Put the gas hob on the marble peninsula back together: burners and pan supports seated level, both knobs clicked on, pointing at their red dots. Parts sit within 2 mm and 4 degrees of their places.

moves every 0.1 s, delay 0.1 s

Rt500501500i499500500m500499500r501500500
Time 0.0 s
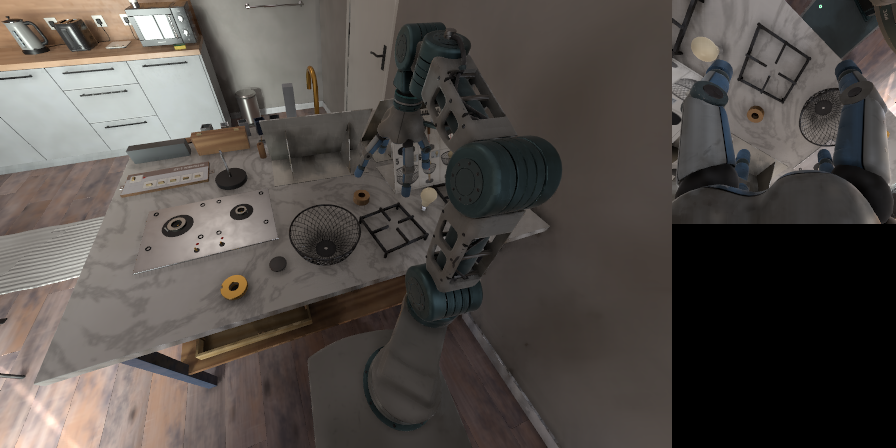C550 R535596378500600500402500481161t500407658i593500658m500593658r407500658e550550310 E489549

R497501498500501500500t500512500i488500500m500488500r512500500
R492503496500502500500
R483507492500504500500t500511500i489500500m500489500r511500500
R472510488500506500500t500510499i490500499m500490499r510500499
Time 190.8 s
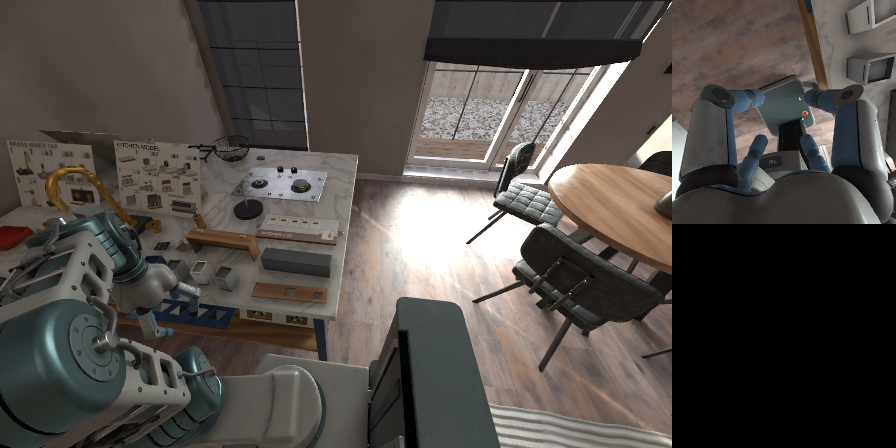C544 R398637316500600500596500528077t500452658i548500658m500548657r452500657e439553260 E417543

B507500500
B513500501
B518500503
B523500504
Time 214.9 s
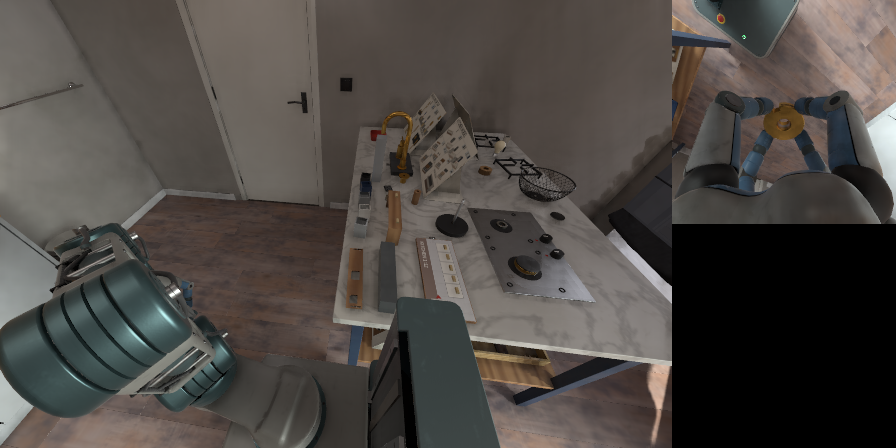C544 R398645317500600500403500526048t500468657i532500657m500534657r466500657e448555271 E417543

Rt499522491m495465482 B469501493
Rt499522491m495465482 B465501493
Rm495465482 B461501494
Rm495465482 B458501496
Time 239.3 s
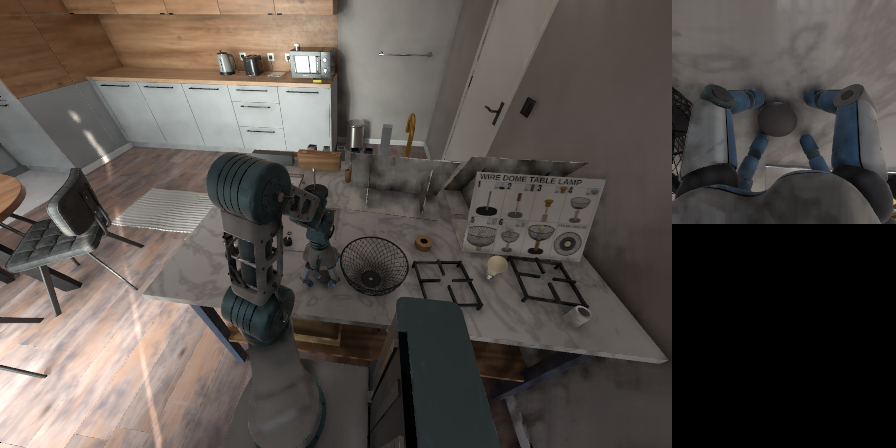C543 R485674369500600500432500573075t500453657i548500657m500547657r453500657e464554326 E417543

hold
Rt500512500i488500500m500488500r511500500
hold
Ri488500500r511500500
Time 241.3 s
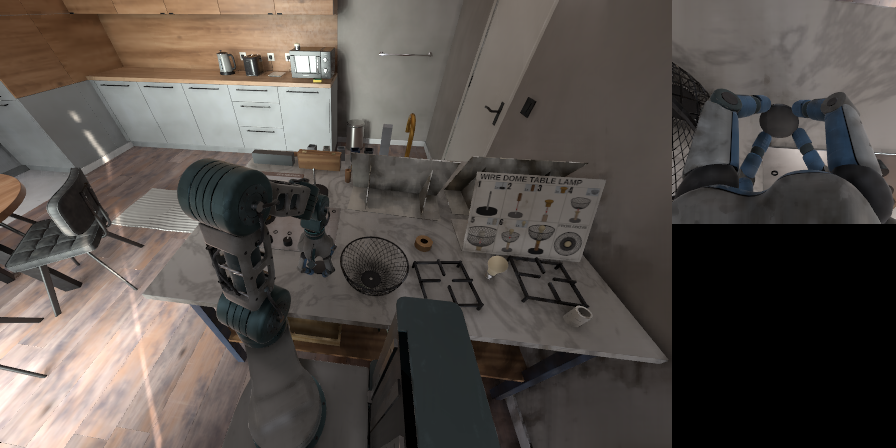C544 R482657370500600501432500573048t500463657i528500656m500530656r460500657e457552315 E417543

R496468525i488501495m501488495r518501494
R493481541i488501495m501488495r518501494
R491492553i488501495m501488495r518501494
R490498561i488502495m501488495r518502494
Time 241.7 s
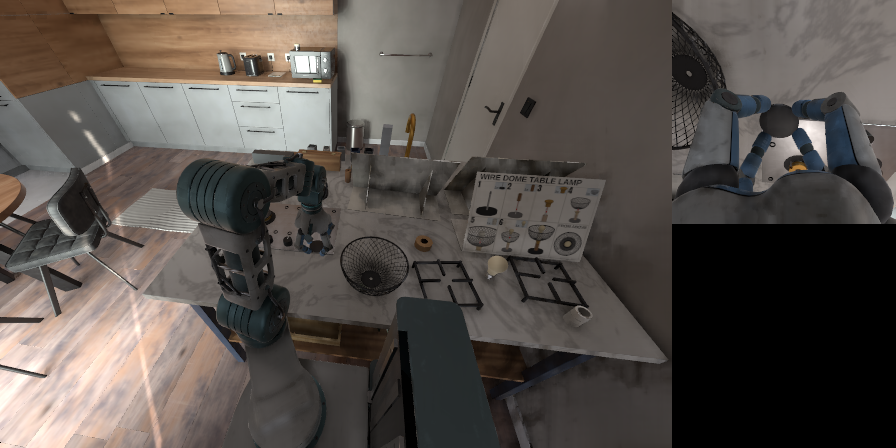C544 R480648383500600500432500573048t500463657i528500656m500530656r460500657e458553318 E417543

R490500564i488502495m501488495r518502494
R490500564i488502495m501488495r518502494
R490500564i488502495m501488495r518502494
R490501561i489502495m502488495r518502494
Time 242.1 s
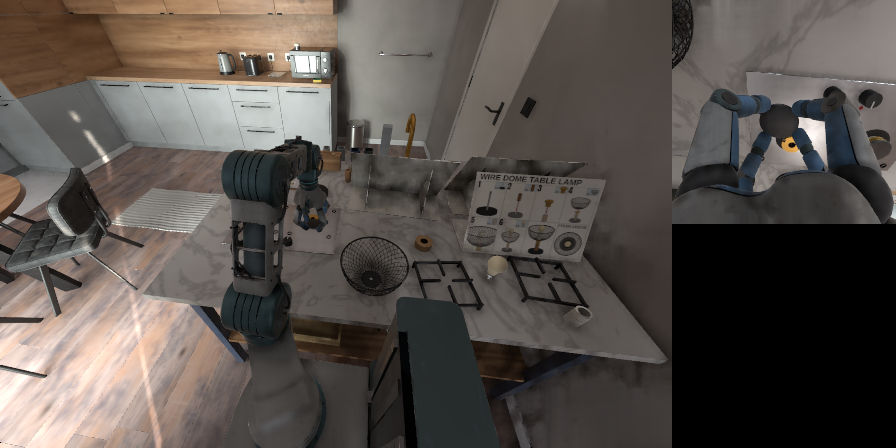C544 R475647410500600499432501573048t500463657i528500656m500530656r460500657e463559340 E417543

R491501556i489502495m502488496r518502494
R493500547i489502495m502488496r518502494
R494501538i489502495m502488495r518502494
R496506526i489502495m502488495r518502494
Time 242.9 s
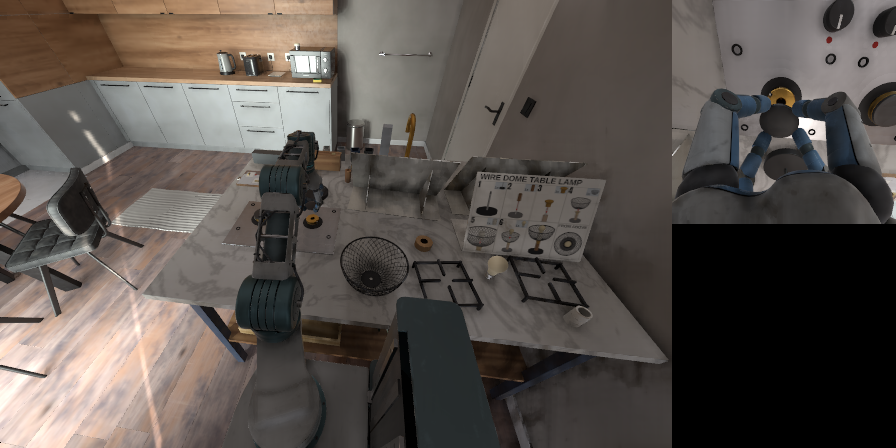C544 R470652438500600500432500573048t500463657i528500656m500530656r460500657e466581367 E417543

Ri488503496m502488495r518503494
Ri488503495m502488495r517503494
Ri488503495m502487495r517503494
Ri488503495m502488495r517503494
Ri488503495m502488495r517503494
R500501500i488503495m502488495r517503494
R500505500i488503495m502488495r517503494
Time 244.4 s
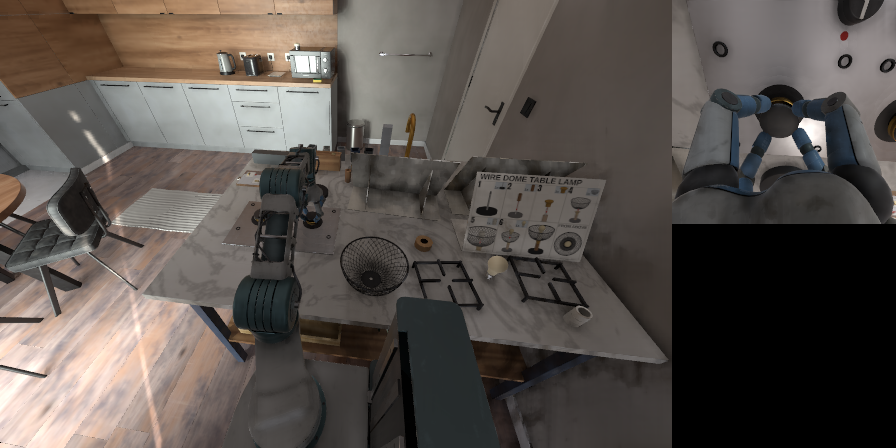C544 R470666438500600500432500573048t500463657i528500656m500530656r460500657e466583368 E417543

R500505500i488504496m503487495r517504495
R500502500i488504495m503487494r517504494
Ri488504495m503487494r517504494
Ri488504495m503487495r517504495
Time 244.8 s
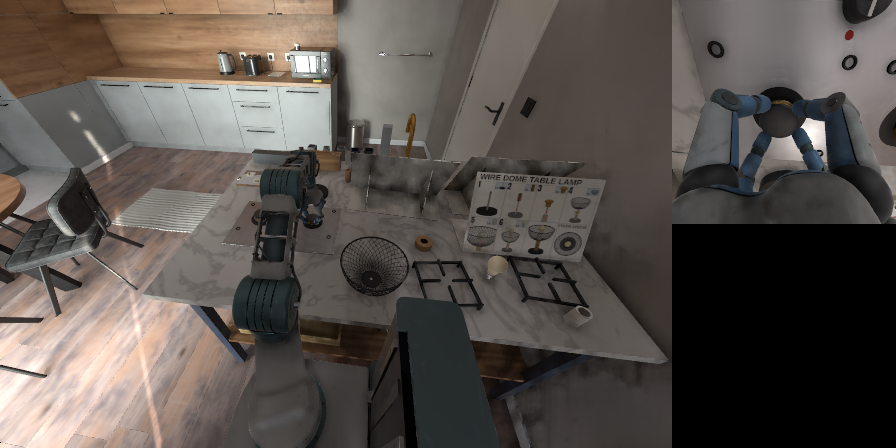C544 R470668438500600500432500573048t500463657i528500657m500530657r460500657e466584369 E417543

Ri488504495m503487495r517504495
R500500500t500509497i491503496m502490496r513503496
Rt500503499i497501499m501497499r504501499
Rt500499500i501500500m500501500r499500500
Rt500497500i503500500m500503500r497500500
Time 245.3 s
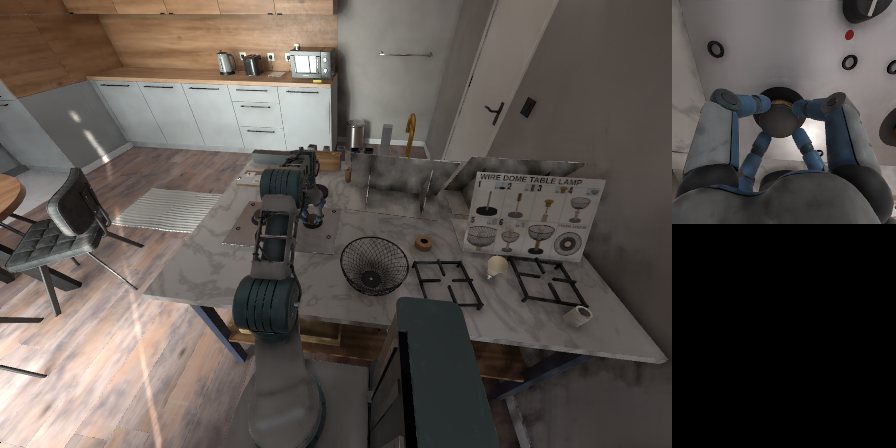C544 R470668438500600500432500573049t500463657i528500657m500531657r460500657e466584369 E417543

Rt500495500i505500500m500505500r495500500
Rt500492500i516500500m500513500r492500500
Rt500495500i513500501m500511501r494500500
Rt500498500r499500500
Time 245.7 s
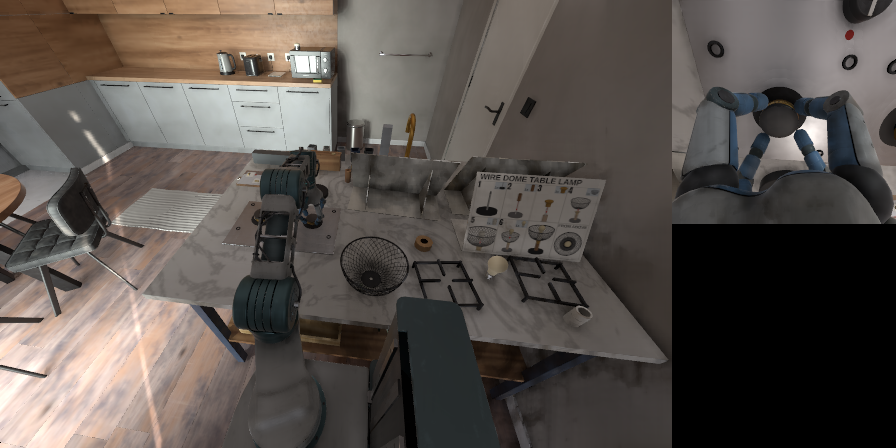C544 R470668438500600500432500573063t500456658i537500657m500538657r454500657e466584369 E417543

Rt500501500r503500500
hold
hold
hold
R503495500t500494500i507500500m500506500r495500500
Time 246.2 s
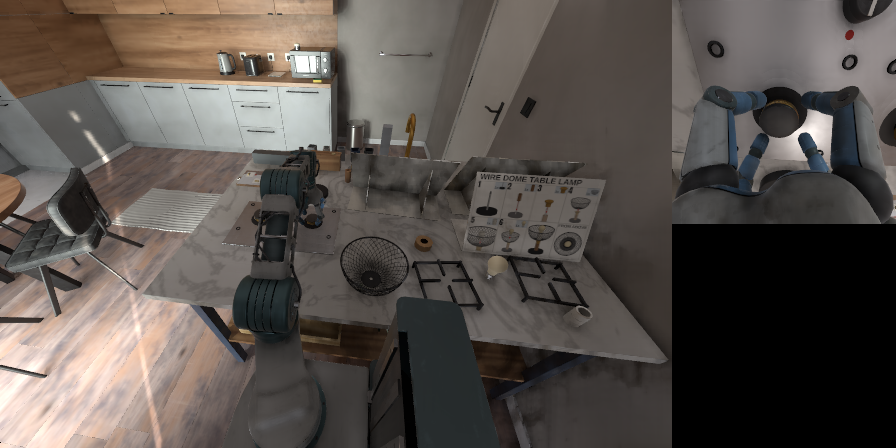C544 R470668438500600500432500573069t500456658i543500658m500543658r455500657e466584369 E417543

R506488501t500482500i518500500m500518500r483500500
R506477501t500474500i526500500m500526500r475500500
R504468501
R503459499
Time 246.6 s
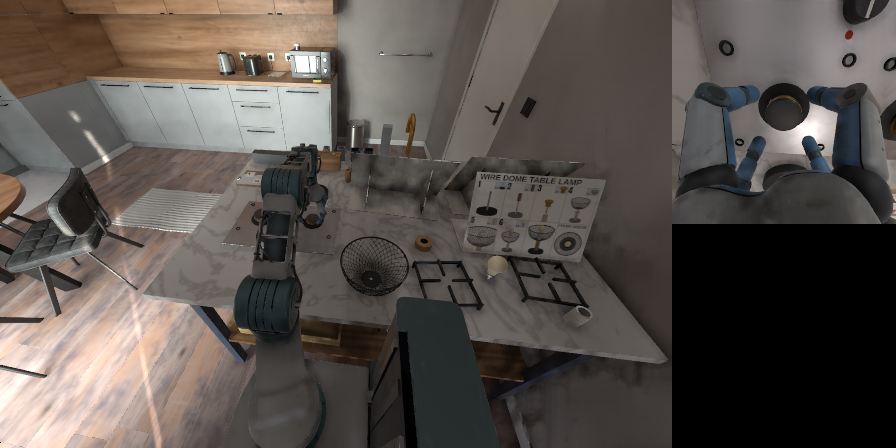C544 R472661439500600500432500573106t500436658i561500658m500561658r438500658e467582367 E417543

R506456495500501500500
R515463489500503500500
R525475482499504500500
R537487474499506500500
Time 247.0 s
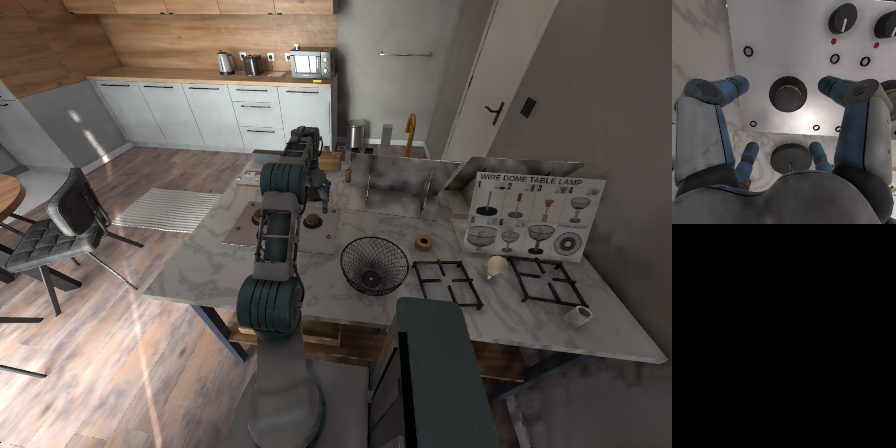C544 R475645437500600501433499575121t500429658i570500658m500570658r430500657e469577364 E417543

R546495467500508500500
R551499462500508500500
R552500461499509500500
R553500462499509500500
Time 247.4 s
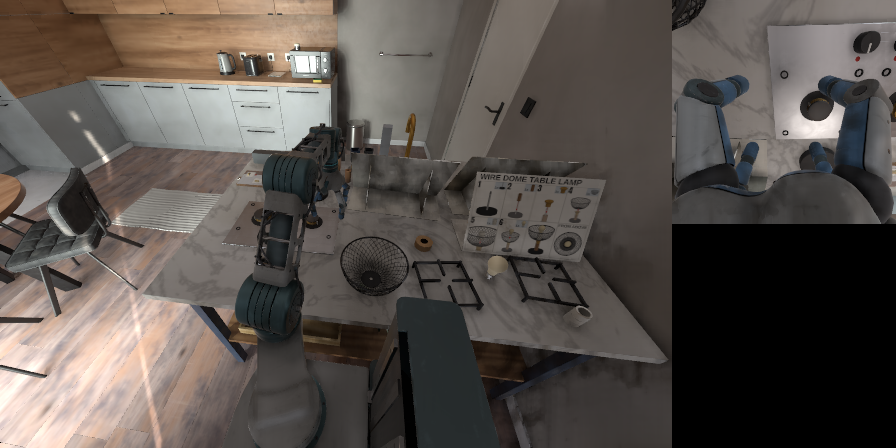C544 R497642421499600501443499582122t500429658i570500658m500570658r430500657e477566351 E417543

R553500462499509499500
R553499462499509499500
R552499462499509500500
R552500462499509500500
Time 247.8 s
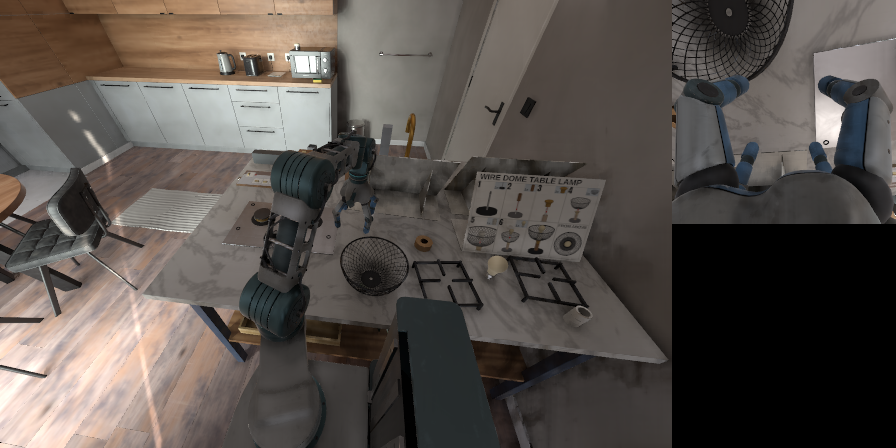C544 R517642407500600501453499588122t500429658i570500658m500570658r430500657e483562344 E417543

R552500462500508500500
R552500462500508500500
R553500462499509500500
R553500462499509499500
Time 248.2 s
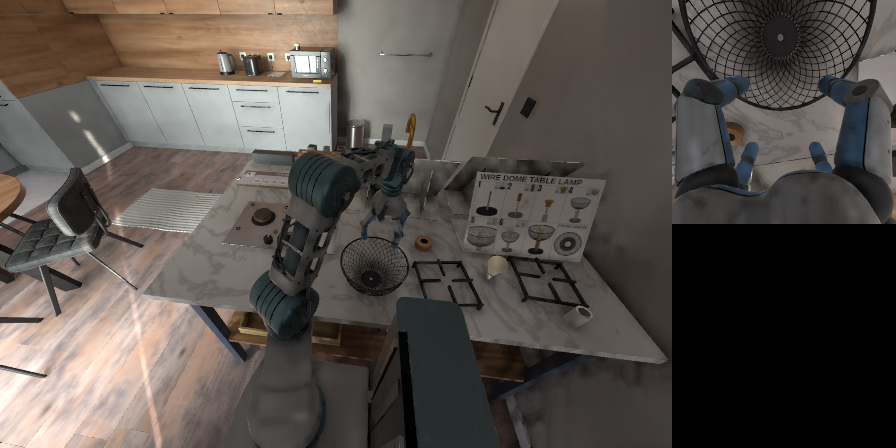C544 R543642388499600501466499594122t500429658i570500658m500570658r430500657e496561337 E417543

R552500462500509499500
R552500462500509500500
R552500462500509500500
R553500462500509499500
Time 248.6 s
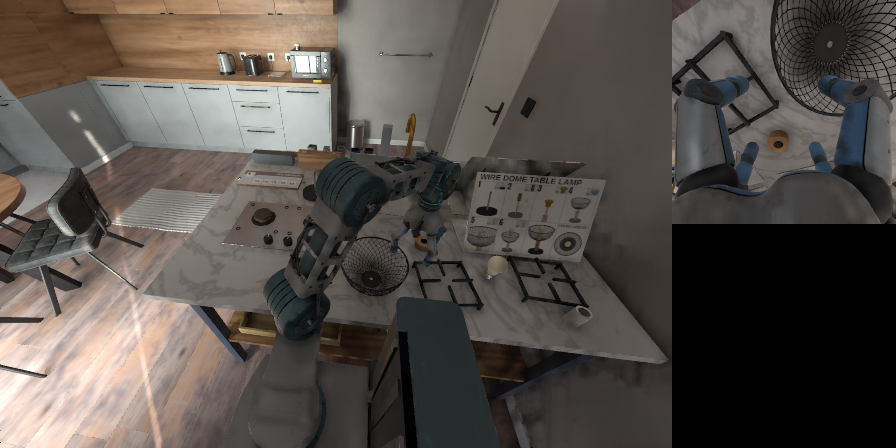C544 R566642371499600500479500598122t500429658i570500658m500570658r430500657e509562332 E417543

R551500462500508499500
R549500464500508500500
R545500468500508500500
R538500473500506500500
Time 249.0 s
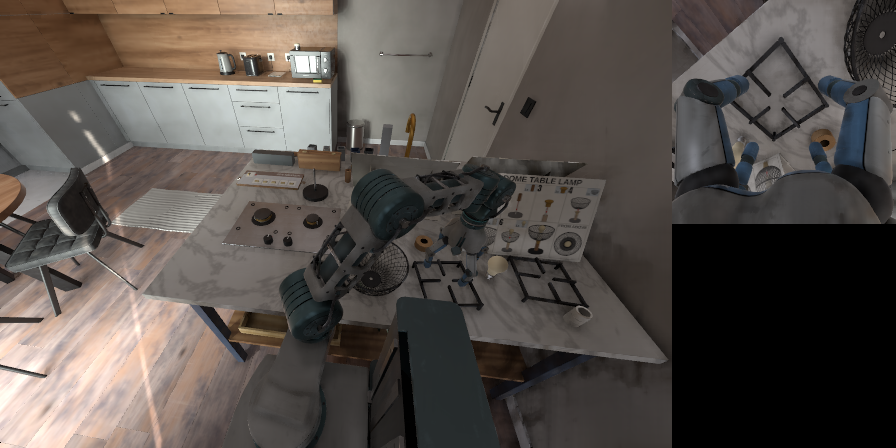C544 R586642357500600500490500600122t500429658i570500658m500570658r430500657e521565328 E417543

R530501478500505499500
R520508485500504499500
R512514491
R505514496
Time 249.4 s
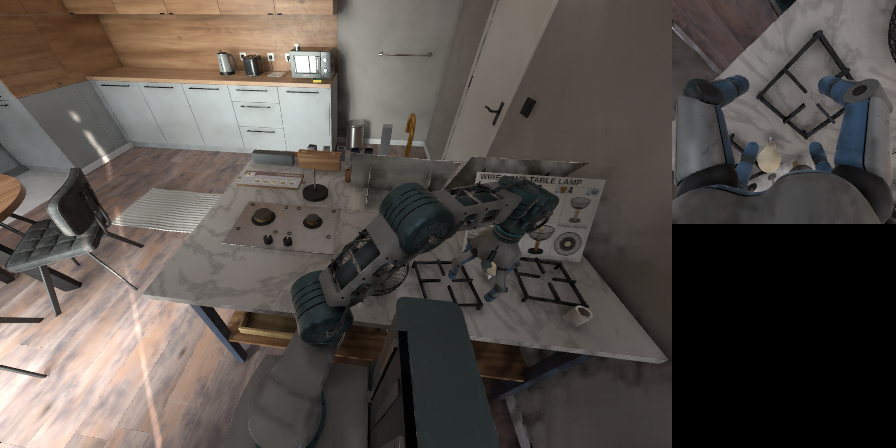C544 R599643347500600500498500600122t500429658i570500658m500570658r430500657e532569324 E417543

R501511499
R500506500
hold
hold
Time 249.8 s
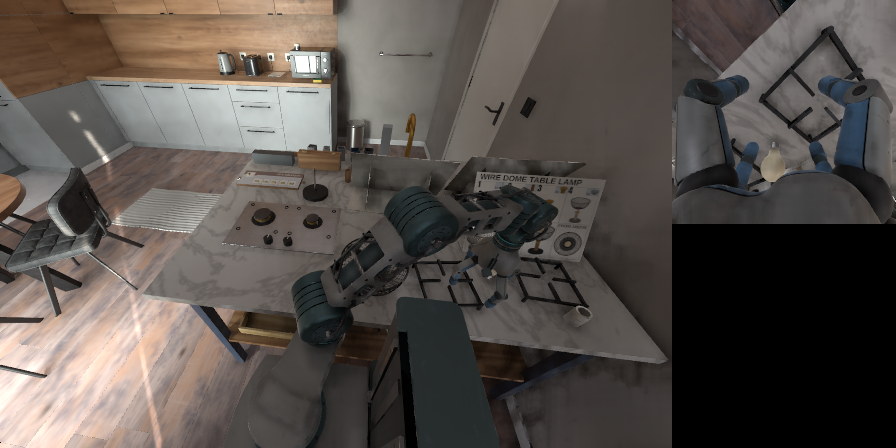C544 R601648346500600500499500600122t500429658i570500658m500570658r430500657e533570324 E417543

hold
hold
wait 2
R500506501
R500514501
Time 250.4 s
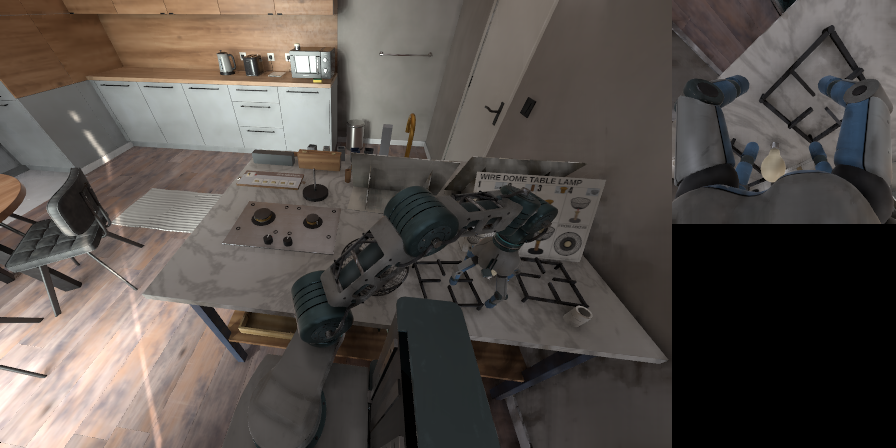C544 R601649346500600500499500600122t500429658i570500658m500570658r430500657e533570324 E417543

R500526501
R501535501
R501534501
R500528500
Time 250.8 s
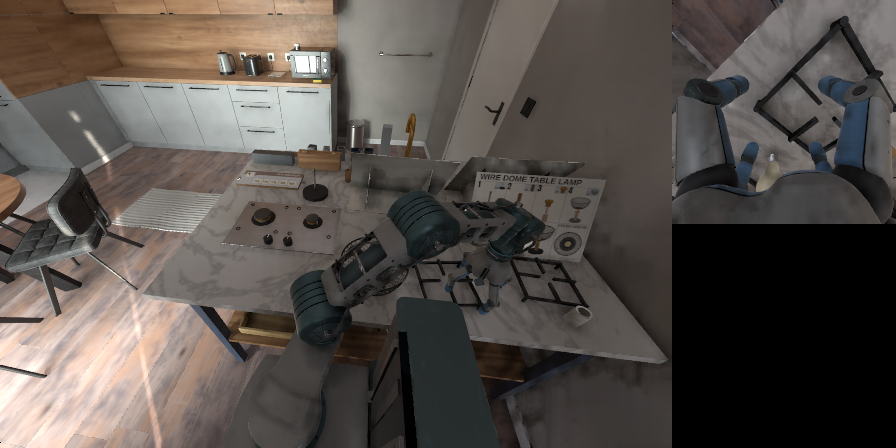C544 R601661347500600500499500600122t500429658i570500658m500570658r430500657e535573325 E417543

R499520499
R500512500
R500505500
hold
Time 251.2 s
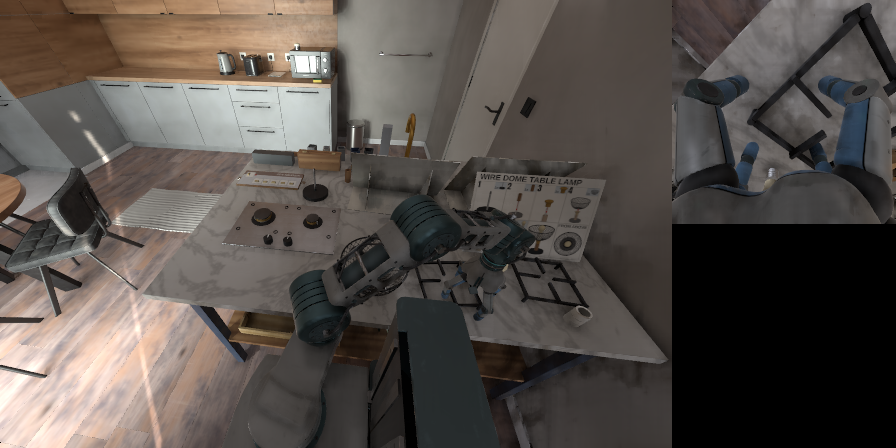C544 R601668347500600500499500600122t500429658i570500658m500570658r430500657e537576326 E417543

hold
hold
Rt500506500i495500500m500494500r507500500
Rt500512500i489500500m500488500r513500500
Rt500512500i489500500
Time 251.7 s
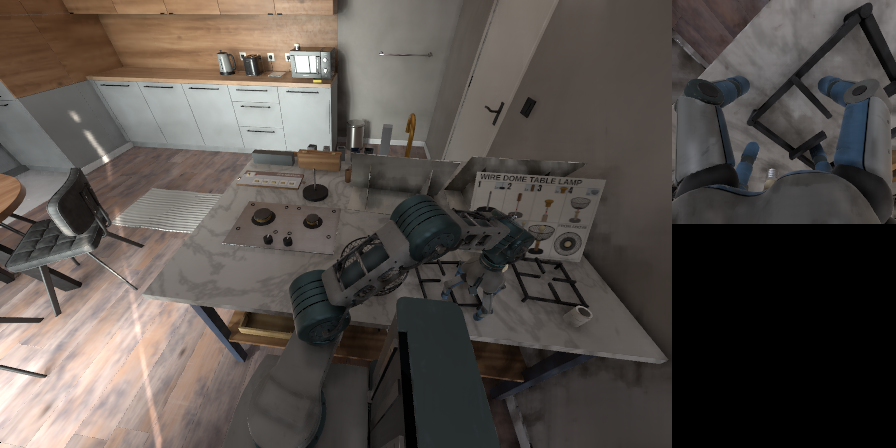C544 R601668347500600500499500600117t500432658i568500658m500568658r433500657e537576326 E417543

Rt500512500i489500500m500488500r512500500
R500500500t500512500i488500500m500501500r512500500
Rt500512500i501500500r512500500
Rt500512500m500502500r512500500
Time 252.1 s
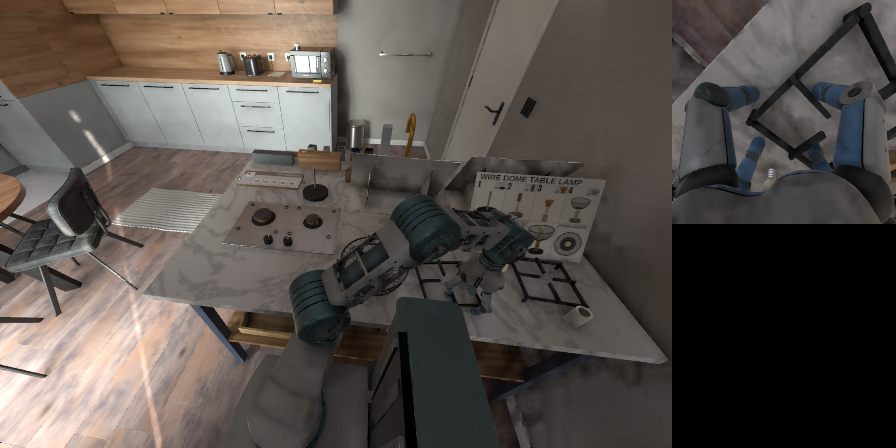C544 R601669347500600500499500600093t500450658i559500658m500562658r449500657e537576326 E417543

Rt500512500r512500500
Rt500501499i494500499m500495499r503500499
Rt500506497i480500497m500482498r513500496
Rt500515494i466500493m500467494r526500490
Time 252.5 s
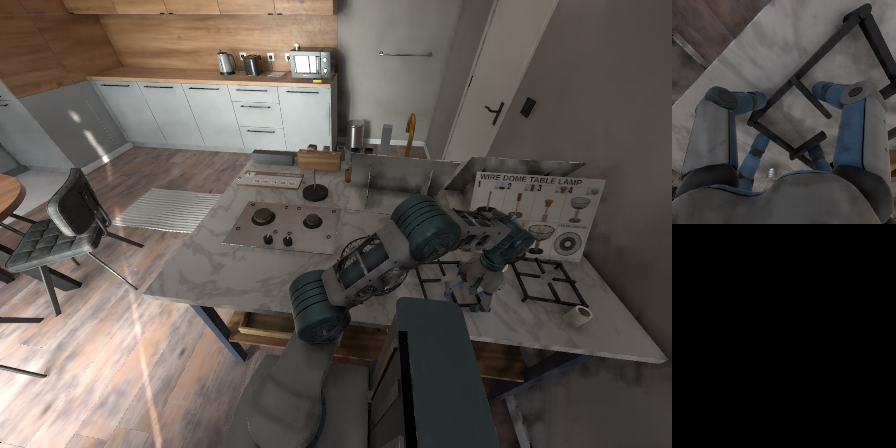C544 R601668347500600500499500600087t500456658i560500658m500562657r455500658e537576326 E417543

Rt500521493i461500491m500461492r534500487
Rm500463492
Rt500519494
hold
Rm499463492
Rm499463492
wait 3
R500498500i463499491m499463492r532499488
Ri463499491m498463492r532499488
Ri463499491m498463492r532499488
Ri463499491m498463492r532499488
Ri463499491m498463492r532499488
R500494499i463499491m498463492r532499488
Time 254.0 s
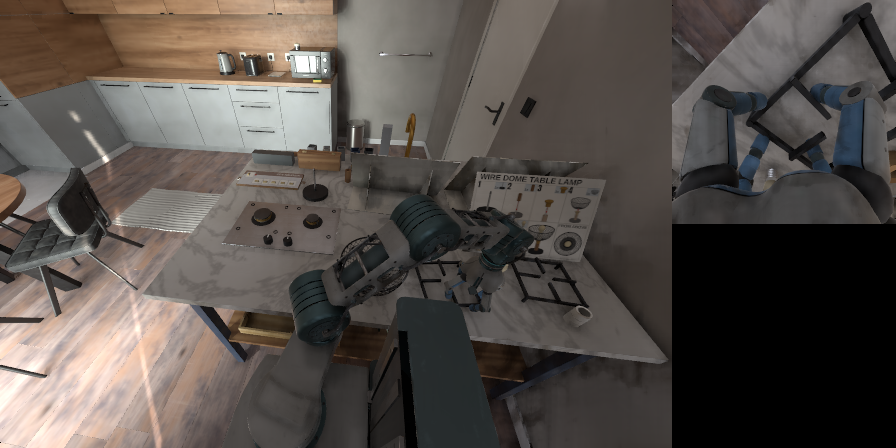C544 R601669347500600500499500600083t500457656i558500657m500559657r456500657e537576326 E417543

R500488499i463499491m498463492r532499488
R499477500i463499491m498463492r532499488
R498463501i463499491m497463492r532499488
R492450505i463499491m497463492r532499488
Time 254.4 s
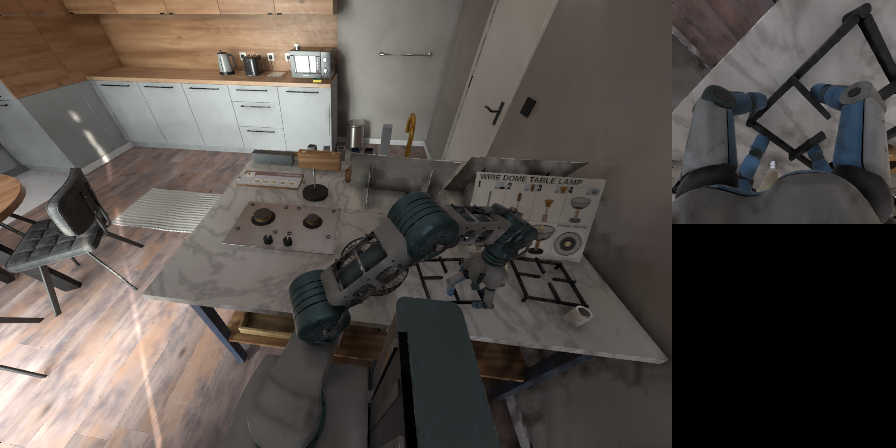C544 R601662347501600500499500600083t500458656i558500657m500559657r456500657e536575326 E417543

R484442510501501501500i463498491m497463492r532499488
R472444518i463498491m497463492r532499488
R462453526500501501500i463498491m497463492r532498488
R454464531500501501500i463498491m497463492r532498488
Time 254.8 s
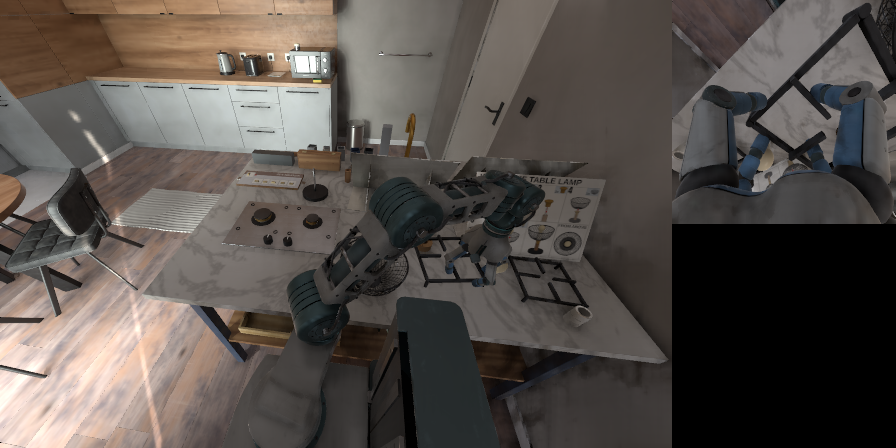C544 R590637354501600499500501600083t500458656i558500657m500559657r456500657e522565327 E417543

R449473534501502502500i463498491m497463492r532498488
R446481535501502502500i463498491m496463492r532498488
R445488535501502501500i463498491m496463492r533498488
R445496537i463498491m496463492r533498488
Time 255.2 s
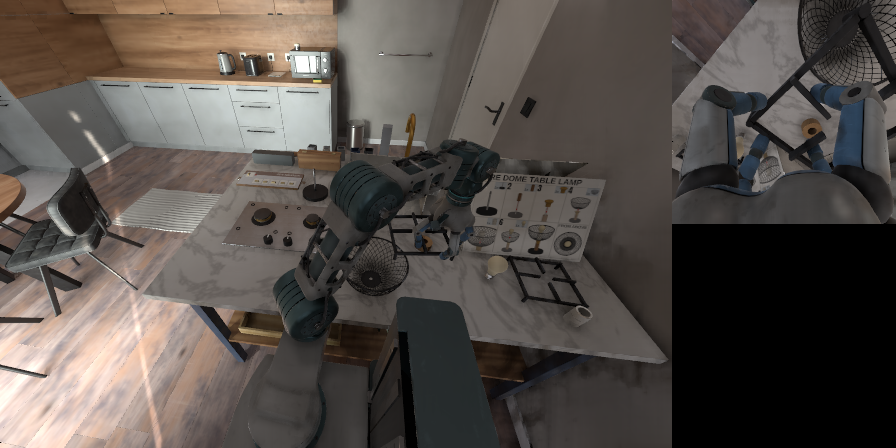C544 R567629369501600500503500600083t500458656i558500657m500559657r456500657e505560331 E417543

R445502537501502501500i463498491m496463491r533498487
R445506536i463498491m496463491r533498487
R445507536501501502500i463498491m496464491r533498487
R445508536501502502500i463498491m496464491r533498487
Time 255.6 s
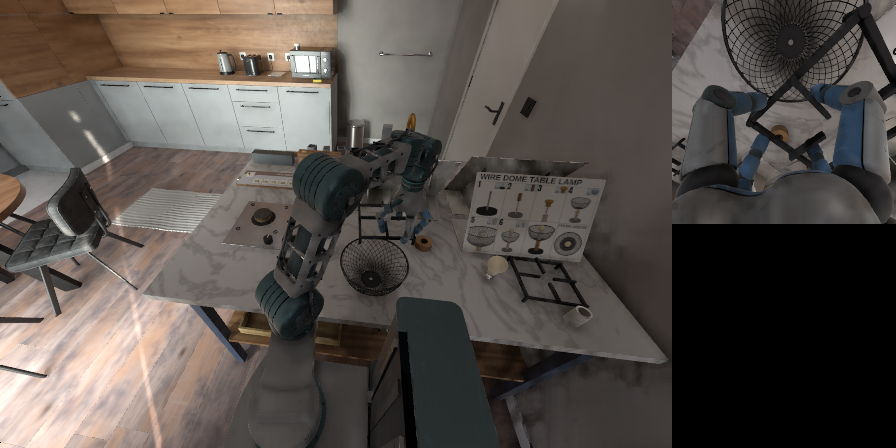C544 R543632385501600499506501600083t500458656i558500657m500559657r456500657e491559335 E417543

R446508536i464498491m496464491r533498487
R446508536501501501500i464498491m496464491r533498487
R446507535501501501500i464498491m496464491r533498487
R446507535501502501500i464498491m496464491r533498487
